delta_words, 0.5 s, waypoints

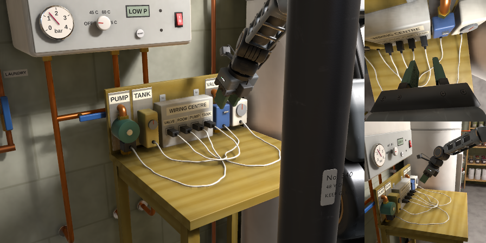R 116 243 975, -29 83 47, 85 0 52, 33. Camera 383, -1 30 96, 100 3 0

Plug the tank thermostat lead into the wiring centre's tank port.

R right 17 up 24 near 26 tipaway 0
